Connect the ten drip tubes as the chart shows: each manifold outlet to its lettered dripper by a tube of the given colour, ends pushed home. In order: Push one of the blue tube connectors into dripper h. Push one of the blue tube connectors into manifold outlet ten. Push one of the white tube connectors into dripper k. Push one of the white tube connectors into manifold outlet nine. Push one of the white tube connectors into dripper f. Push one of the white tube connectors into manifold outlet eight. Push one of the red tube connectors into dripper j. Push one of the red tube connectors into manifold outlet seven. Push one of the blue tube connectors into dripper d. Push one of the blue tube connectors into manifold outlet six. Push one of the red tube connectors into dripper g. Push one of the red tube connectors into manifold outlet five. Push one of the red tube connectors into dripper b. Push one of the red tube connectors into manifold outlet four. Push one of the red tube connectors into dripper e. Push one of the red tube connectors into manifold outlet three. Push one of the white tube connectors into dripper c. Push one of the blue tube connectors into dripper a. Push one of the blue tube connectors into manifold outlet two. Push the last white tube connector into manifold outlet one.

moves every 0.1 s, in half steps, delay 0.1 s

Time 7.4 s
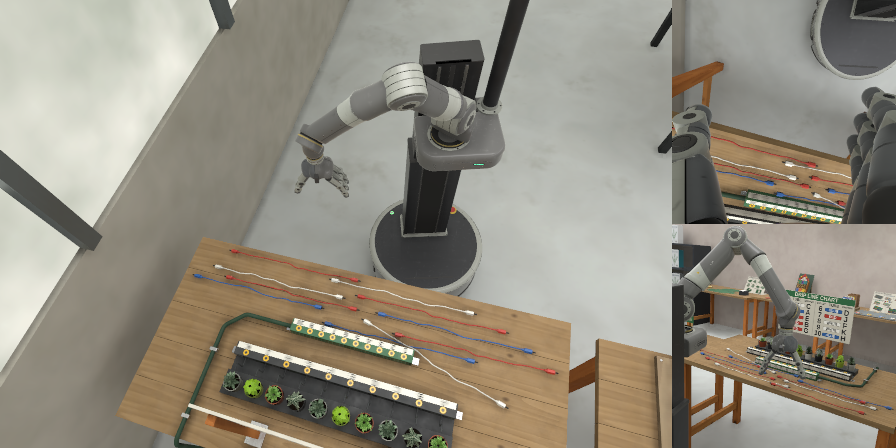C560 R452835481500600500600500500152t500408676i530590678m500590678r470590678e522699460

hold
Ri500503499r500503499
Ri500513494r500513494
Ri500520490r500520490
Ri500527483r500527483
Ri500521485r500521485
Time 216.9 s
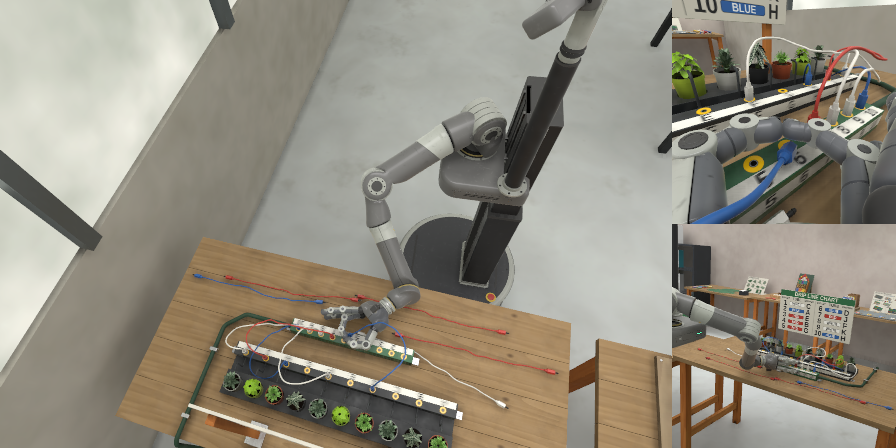C560 R469871348419506442441500581000t500487657i530617663m500507659r470616663e502800458

Rt500507496i500499501m500489493r500499501
Rt500506496i500493506m500489494r500493506
Rt500502499i500492506m500496498
Rt500500499i500491507m500498499r500492506
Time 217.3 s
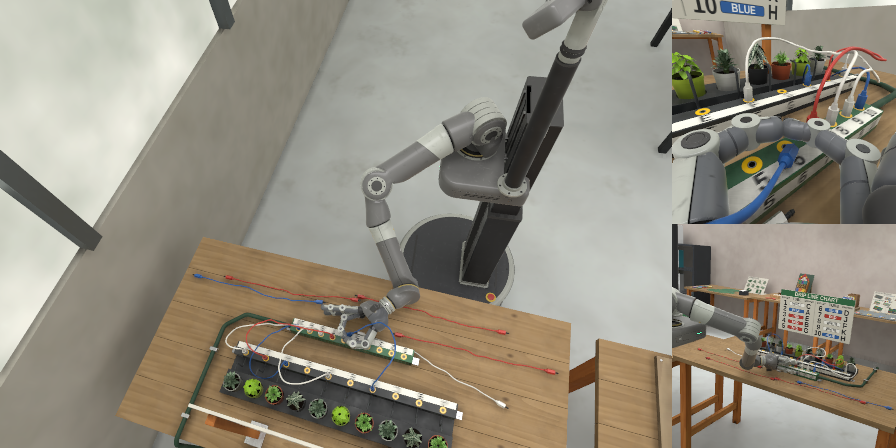C560 R469870348419506442441500581000t500488657i530622660m500506659r470621660e502800458

Ri500494505r500492506
Ri500494504m500498499r500492506
Ri500498501
Ri500501499r500498501
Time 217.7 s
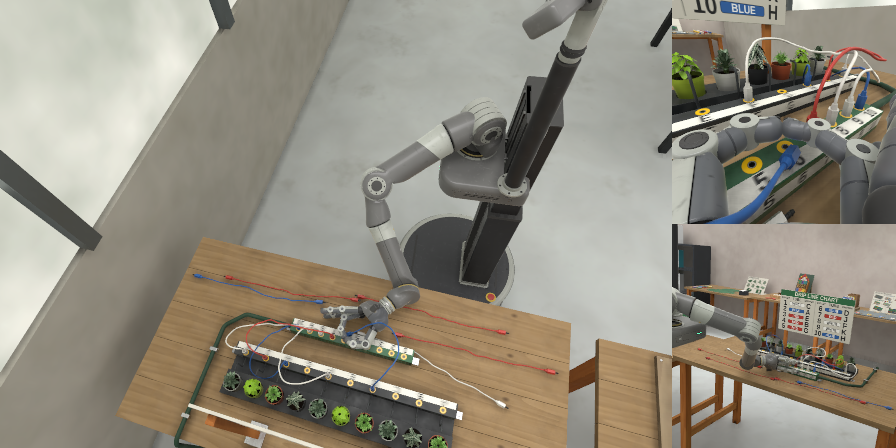C560 R469870348419506442441500581000t500487657i530612667m500507660r470612667e502800458

Ri500499500r500500499
Ri500499501r500501499
Rm500499499
hold
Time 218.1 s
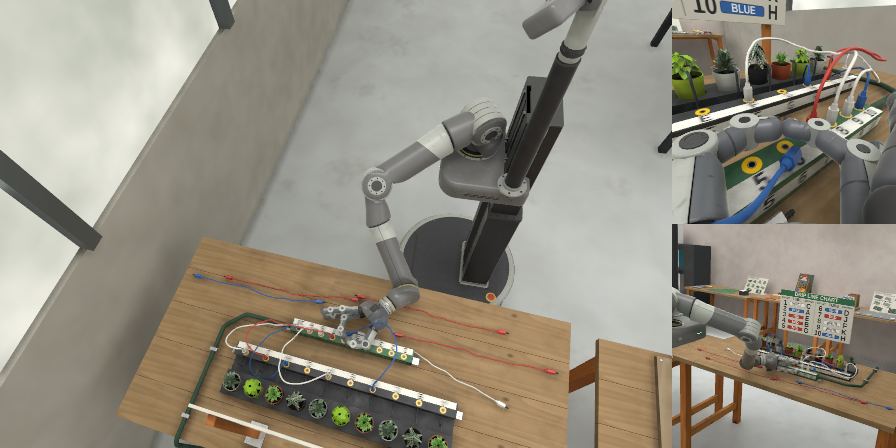C560 R469870348419506442441500581000t500487657i530610668m500507660r470610668e502800458

Ri500500499
Ri500501499
Rt500501500i500500499
Rm500498499
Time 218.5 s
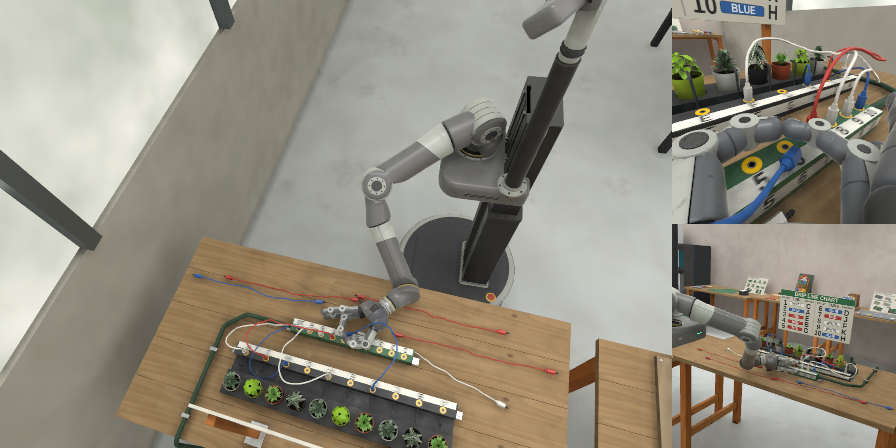C560 R469870348419506442441500581000t500487657i530610668m500507660r470610668e502800458

hold
hold
hold
hold
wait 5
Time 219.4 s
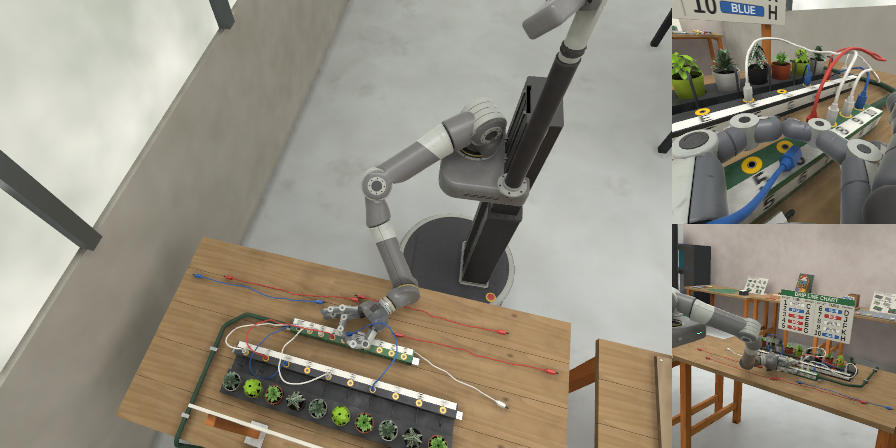C560 R469870348419506442441500581000t500487658i530610667m500507660r470610668e502800458

hold
hold
hold
hold
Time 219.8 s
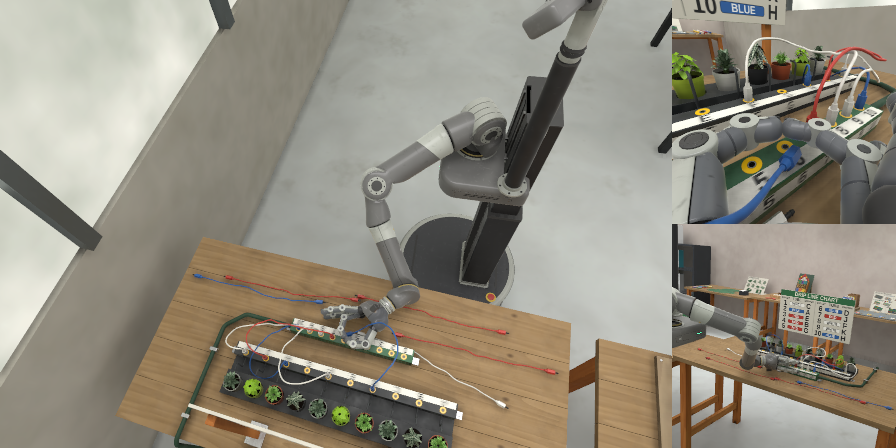C560 R469870348419506442441500581000t500487658i530610667m500507660r470610668e502800458

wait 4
Rt500502499
hold
Rm500497499
hold
hold
Rm500498499
hold
hold
hold
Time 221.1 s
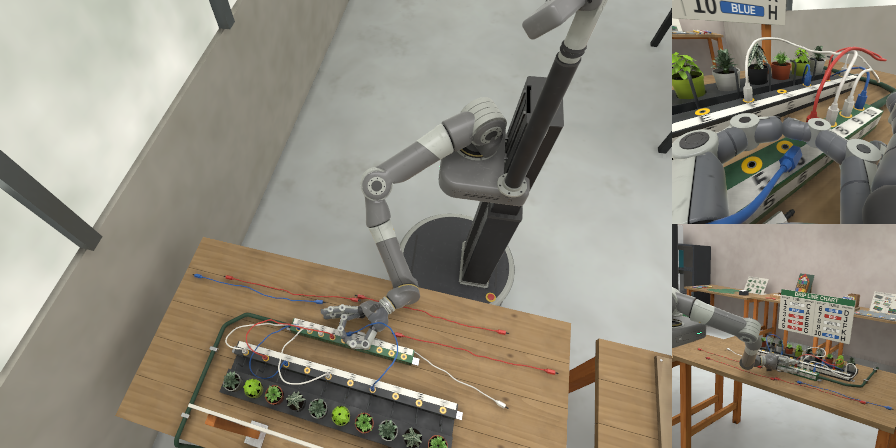C560 R469870348419506442441500581000t500487657i530610667m500507660r470610668e502800458

hold
hold
hold
hold
Rt500501500
hold
Rt500501499
Rt500501499
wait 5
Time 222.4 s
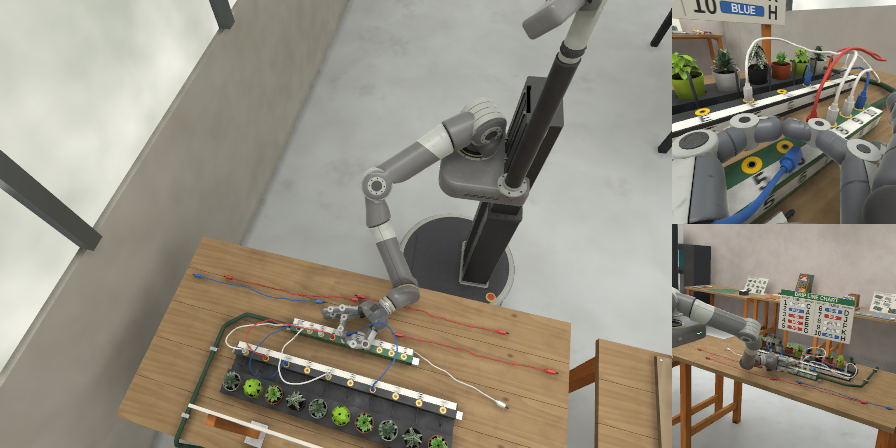C560 R469870348419506442441500581000t500487657i530610667m500507660r470610668e502800458

hold
hold
hold
hold
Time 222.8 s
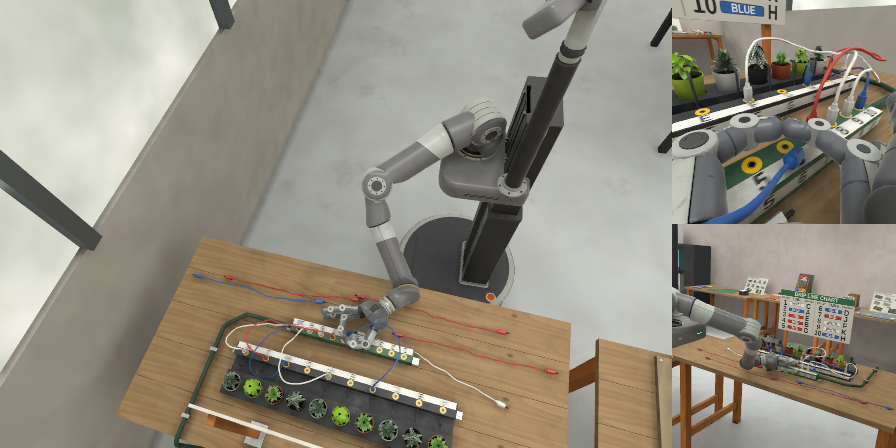C560 R469870348419506442441500581000t500487657i530610667m500507660r470610668e502800458

hold
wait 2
Rt500498500i500502499m500502500r500502499
Rt500489502i500507496m500512501r500508494
Rt500482500i500513491m500521500r500513490
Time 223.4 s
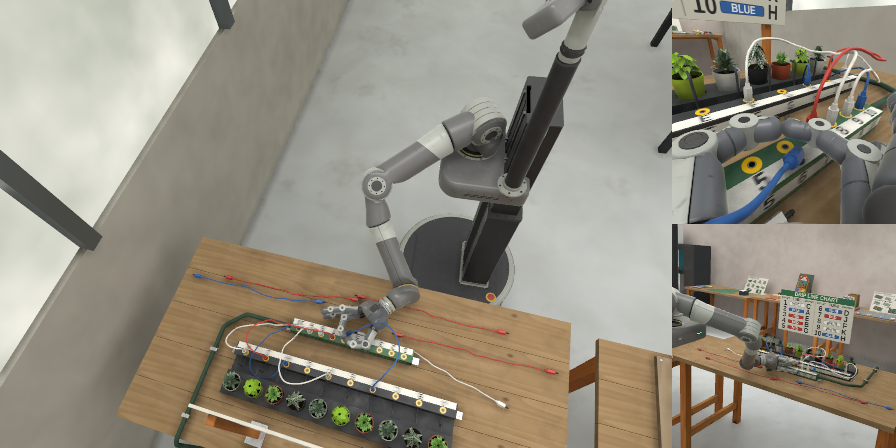C560 R469870348419506442441500581003t500484658i530613666m500510660r470613666e502800458

Rt500482500i500511492m500520500r500512491
Rt500488500i500507494
Rt500495500
hold
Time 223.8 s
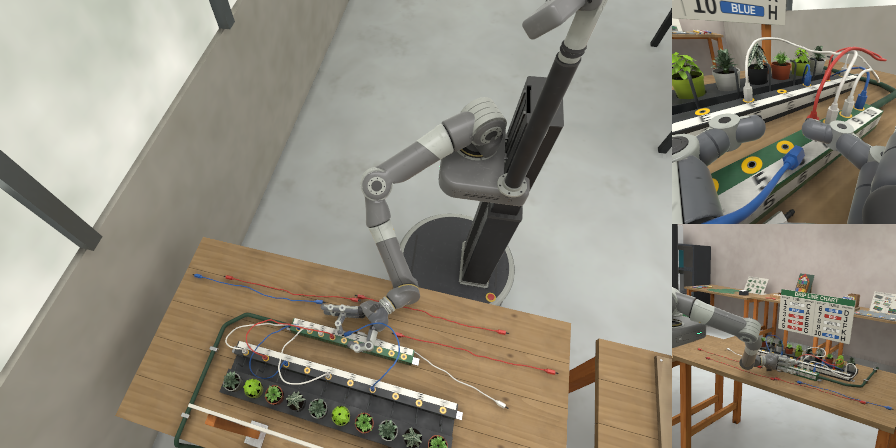C560 R469870348419506442441500581038t500468658i530623658m500529660r470624658e502800458

Ri500502498
Rr500502498
Rt500499500m500501500
R502500502t500494504m500509507
R504498502t500489512m500515517
R508498504t500486516m500513515
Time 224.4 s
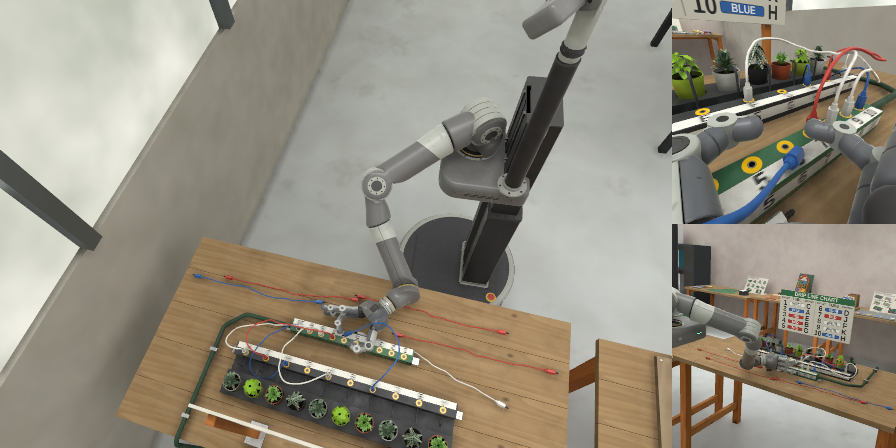C560 R469870348419506442441500581043t500466659i530623659m500533662r470623659e502800458

R512498508
R516498509
R518496509t500497502
R518496509t500500499
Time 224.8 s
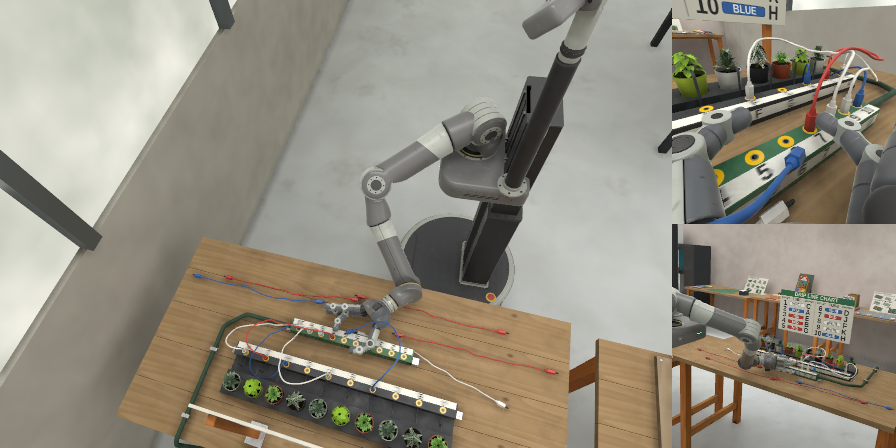C560 R472870350419506442441500581072t500451676i530623659m500546677r470623659e502801460

R520498511
R522500511
R522498511
R522498511
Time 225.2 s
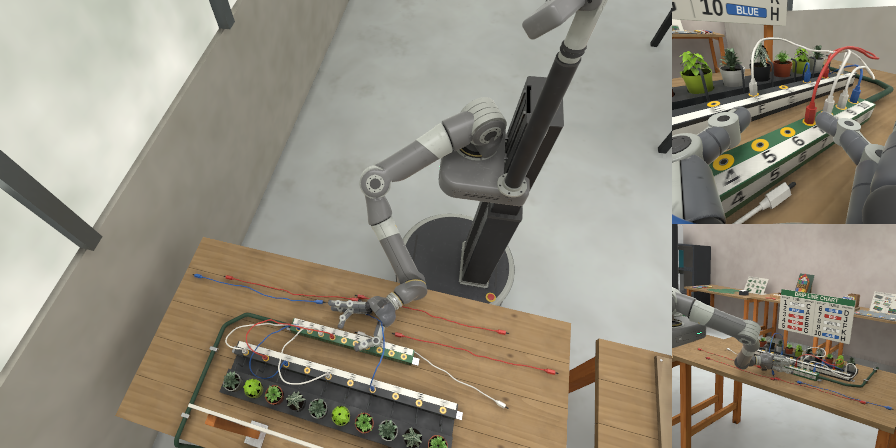C560 R477870352419506442441500581071t500452675i530623659m500546677r470623659e502802462

R522500511
R524500511
R524500511
R524500513
